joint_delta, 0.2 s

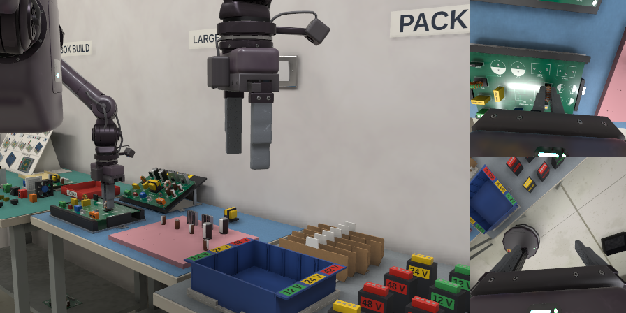R joints -4 126 0 114 -69 31 120, 389 -424 322, 0 0 -100, 0 -100 0, 110. L joints 67 107 -111 116 -47 -12 -54, 214 472 40, 0 0 -100, 54 -84 0, 9. Torso joints 808. Base. Camera 230 -999 409, 24 96 -16, 97 -24 0

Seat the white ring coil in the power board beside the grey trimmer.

L500500499500500500500515 B500500500
